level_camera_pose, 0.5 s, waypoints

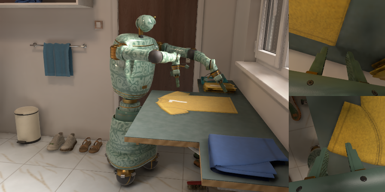R 257 434 1958, 14 98 -13, -14 -11 -98, 35. L 574 437 1831, 51 84 -18, 17 11 98, 38. Base. Camera 1289, 0 26 97, 100 -1 0
R564608740514598487486489402035 L643609708551584482517511598038 B500500500

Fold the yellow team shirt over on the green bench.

R567611744514598487486489402035 L644611703551584482517511598038
